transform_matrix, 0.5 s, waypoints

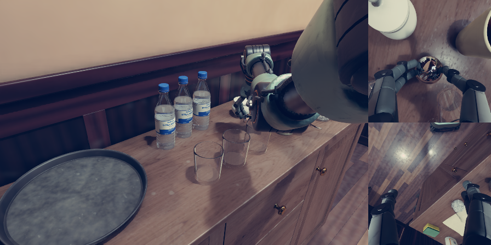R 656 -237 180, 0 0 -100, 0 100 0, 126, tips 0 -75 146, 12 74 147, -12 74 147. L 706 211 59, 23 -9 -97, -49 -87 -4, 50, tips 0 33 145, 12 -32 146, -12 -35 146. Camera -102 368 461, 87 10 -48, 11 -99 0
right matrix: -1.000 0.000 -0.002 0.656 0.000 1.000 0.000 -0.237 0.002 0.000 -1.000 0.180; gripper: 0.126; thumb: 0.000 -0.075 0.146; index: 0.012 0.074 0.147; middle: -0.012 0.074 0.147
left matrix: 0.840 -0.489 0.232 0.706 -0.483 -0.871 -0.090 0.211 0.246 -0.037 -0.968 0.059; gripper: 0.050; thumb: 0.000 0.033 0.145; index: 0.012 -0.032 0.146; middle: -0.012 -0.035 0.146

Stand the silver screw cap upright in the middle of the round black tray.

right matrix: -1.000 0.000 -0.001 0.656 0.000 1.000 0.000 -0.238 0.001 0.000 -1.000 0.180
left matrix: 0.709 -0.670 0.218 0.673 -0.653 -0.741 -0.154 0.244 0.265 -0.033 -0.964 0.136; gripper: 0.035; thumb: 0.000 0.017 0.141; index: 0.012 -0.019 0.144; middle: -0.012 -0.020 0.143
